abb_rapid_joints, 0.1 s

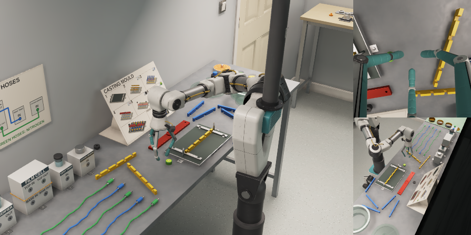R joints 63 43 -76 123 71 -96 34, 472 -127 94, -1 0 -100, 75 67 0, 41, tips 0 -27 200, 24 13 200, -23 13 200. Torso joints 502. Base. Camera -418 1357 1298, 41 -76 -51, -88 -48 0
MoveAbsJ [62.7,43.3,-76.0,122.9,70.8,-96.2,34.2], vmax, fine, tool0;
g_MoveTo 40.8;
Set_thumb [0.0,-26.7,199.7];
Set_index [23.6,13.5,199.5];
Set_middle [-23.2,12.9,199.6];
Set_torso [501.7];
Set_base [0.0,0.0,0.0];

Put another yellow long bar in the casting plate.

MoveAbsJ [65.1,33.4,-79.8,116.9,69.3,-95.9,24.3], vmax, fine, tool0;
g_MoveTo 40.7;
Set_thumb [0.0,-26.9,199.1];
Set_index [23.4,13.6,199.7];
Set_middle [-23.8,13.4,199.4];
Set_base [0.0,0.1,0.0];
